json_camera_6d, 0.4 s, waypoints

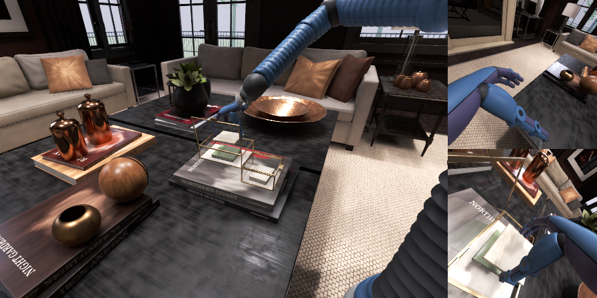R 19 -58 944, 1 88 48, -90 -21 39, 95, tips 16 -15 141, 24 94 142, 6 94 142, -9 35 58. L 69 195 208, -34 15 93, 85 -37 37, 116, tips 15 27 139, 23 -111 142, 6 -111 142, -11 -111 137. Camera 1020, 0 -87 -48
{"right": {"position": [0.019, -0.058, 0.944], "rotation": [-0.439, 0.431, -0.788, -0.898, -0.205, 0.388], "gripper": 0.095, "thumb": [0.016, -0.015, 0.141], "index": [0.024, 0.094, 0.142], "middle": [0.006, 0.094, 0.142], "ring": [-0.009, 0.035, 0.058]}, "left": {"position": [0.069, 0.195, 0.208], "rotation": [-0.398, -0.917, 0.003, 0.851, -0.368, 0.375], "gripper": 0.116, "thumb": [0.015, 0.027, 0.139], "index": [0.023, -0.111, 0.142], "middle": [0.006, -0.111, 0.142], "ring": [-0.011, -0.111, 0.137]}}

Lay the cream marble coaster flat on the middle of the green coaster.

{"right": {"position": [0.017, -0.046, 0.945], "rotation": [-0.431, 0.441, -0.788, -0.902, -0.203, 0.380], "gripper": 0.080, "thumb": [0.016, 0.006, 0.144], "index": [0.023, 0.084, 0.142], "middle": [0.006, 0.084, 0.141], "ring": [-0.009, 0.035, 0.058]}, "left": {"position": [0.069, 0.195, 0.208], "rotation": [-0.397, -0.918, 0.003, 0.851, -0.368, 0.375], "gripper": 0.116, "thumb": [0.015, 0.027, 0.139], "index": [0.023, -0.111, 0.142], "middle": [0.006, -0.111, 0.142], "ring": [-0.011, -0.111, 0.137]}}
